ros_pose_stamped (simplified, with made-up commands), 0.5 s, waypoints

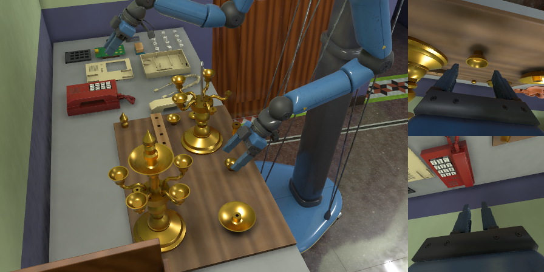R 675 -216 268, 66 0 -75, 0 100 0, 26. L 358 222 66, 66 0 -75, 0 100 0, 77. Base. Camera 689 1064 955, -20 -72 -66, -96 27 0
right_pose: {position: {x: 0.6753, y: -0.2157, z: 0.2683}, orientation: {x: 0.000, y: 0.937, z: 0.001, w: 0.350}}
right_gripper: {position: 0.0261}
left_pose: {position: {x: 0.3578, y: 0.2218, z: 0.0663}, orientation: {x: 0.002, y: 0.936, z: 0.002, w: 0.353}}
left_gripper: {position: 0.0765}
base: {forward: 0.0000, left: 0.0000, turn_left: 0.000}

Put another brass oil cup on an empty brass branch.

right_pose: {position: {x: 0.6755, y: -0.2155, z: 0.2682}, orientation: {x: 0.000, y: 0.937, z: 0.001, w: 0.350}}
left_pose: {position: {x: 0.3584, y: 0.2219, z: 0.0473}, orientation: {x: 0.002, y: 0.936, z: 0.002, w: 0.352}}
left_gripper: {position: 0.0365}
